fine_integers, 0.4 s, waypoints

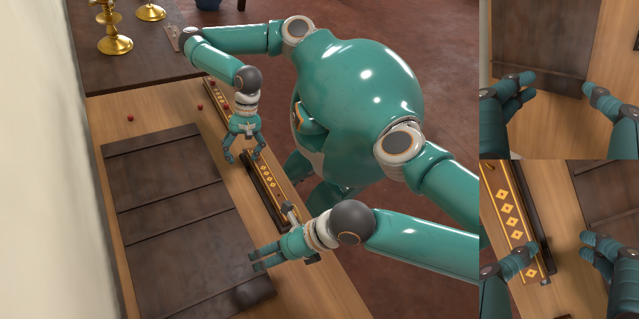R 344 -11 89, 9 31 -95, 96 -28 0, 51, tips 0 -35 145, 12 33 147, -12 33 146. L 428 295 149, 35 -22 -91, -94 -8 -34, 58, tips 0 38 145, 12 -37 146, -12 -37 146. Base. Camera 644 445 793, -33 -51 -80, -91 41 11
34363,-1119,8942,-23380,-17509,-3855,5085,0,-3464,14537,1151,3334,14662,-1152,3327,14647,42811,29536,14900,-21628,20738,-6348,5849,0,3846,14540,1152,-3699,14627,-1151,-3728,14639,0,0,0

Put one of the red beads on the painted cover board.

38893,-16348,8914,-27057,-13850,-3003,5152,0,-3440,14539,1152,3325,14666,-1151,3323,14650,42809,29520,14913,-21627,20736,-6337,5874,0,3870,14541,1151,-3663,14626,-1152,-3763,14642,-3,-3,-1
